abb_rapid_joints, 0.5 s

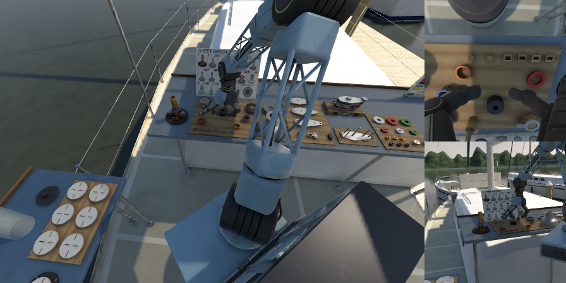R joints 56 30 31 116 -19 39 -62, 563 -294 82, 4 3 -100, 67 74 5, 51, tips 0 -38 160, 30 125 157, 0 36 162, -30 121 161. Torso joints 484. Base. Camera 2 162 770, 50 -34 -79, -56 -83 0
MoveAbsJ [56.3,29.5,30.5,115.6,-19.3,38.9,-62.0], vmax, fine, tool0;
g_MoveTo 50.7;
Set_thumb [0.0,-38.4,160.0];
Set_index [30.3,124.7,156.9];
Set_middle [0.0,35.6,162.1];
Set_ring [-30.3,120.6,160.6];
Set_torso [484.3];
Set_base [0.0,0.0,0.0];

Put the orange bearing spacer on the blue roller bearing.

MoveAbsJ [59.6,30.6,24.6,119.5,-19.4,32.5,-57.5], vmax, fine, tool0;
g_MoveTo 51.2;
Set_thumb [0.0,-39.2,159.9];
Set_index [30.3,124.6,157.0];
Set_middle [0.0,35.9,162.2];
Set_ring [-30.3,124.6,156.8];
Set_base [0.1,0.0,0.0];
